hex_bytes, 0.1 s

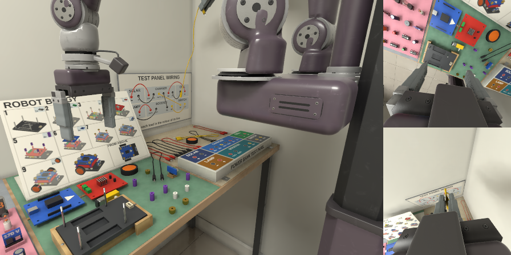R 53 -274 1064, -51 59 63, 78 0 63, 11. L -221 125 437, -1 100 0, 47 0 88, 94. Base. Camera 358, 0 27 96, 100 -1 0

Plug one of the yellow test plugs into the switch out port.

800800800800800800E4F800800800800800800000800800800
